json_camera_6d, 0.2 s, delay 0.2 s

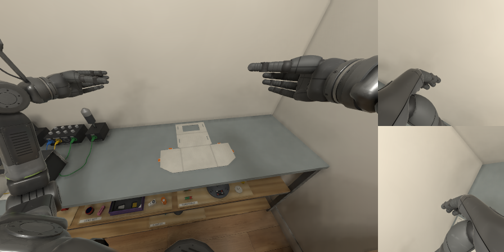R 171 -131 292, -72 -32 62, 69 -23 68, 96, tips 15 -12 123, 21 106 124, 4 106 125, -13 107 122, -28 104 102. L -295 -168 433, 88 -21 42, 47 46 -75, 96, tips 15 12 123, 21 -106 124, 4 -106 125, -13 -107 122, -28 -104 102. Base. Camera 1467, 0 -77 -64
{"right": {"position": [0.171, -0.131, 0.292], "rotation": [0.077, -0.916, -0.393, 0.692, -0.235, 0.683], "gripper": 0.096, "thumb": [0.015, -0.012, 0.123], "index": [0.021, 0.106, 0.124], "middle": [0.004, 0.106, 0.125], "ring": [-0.013, 0.107, 0.122], "little": [-0.028, 0.104, 0.102]}, "left": {"position": [-0.295, -0.168, 0.433], "rotation": [0.042, -0.862, -0.505, 0.468, 0.464, -0.752], "gripper": 0.096, "thumb": [0.015, 0.012, 0.123], "index": [0.021, -0.106, 0.124], "middle": [0.004, -0.106, 0.125], "ring": [-0.013, -0.107, 0.122], "little": [-0.028, -0.104, 0.102]}, "base": [0.000, 0.000, 0.000]}

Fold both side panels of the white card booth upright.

{"right": {"position": [0.171, -0.132, 0.291], "rotation": [0.077, -0.916, -0.394, 0.692, -0.236, 0.682], "gripper": 0.096, "thumb": [0.015, -0.012, 0.123], "index": [0.021, 0.106, 0.124], "middle": [0.004, 0.106, 0.125], "ring": [-0.013, 0.107, 0.122], "little": [-0.028, 0.104, 0.102]}, "left": {"position": [-0.295, -0.168, 0.432], "rotation": [0.041, -0.862, -0.506, 0.468, 0.464, -0.752], "gripper": 0.088, "thumb": [0.015, 0.012, 0.123], "index": [0.017, -0.106, 0.124], "middle": [0.004, -0.063, 0.113], "ring": [-0.013, -0.074, 0.120], "little": [-0.026, -0.086, 0.109]}, "base": [0.000, 0.000, 0.000]}
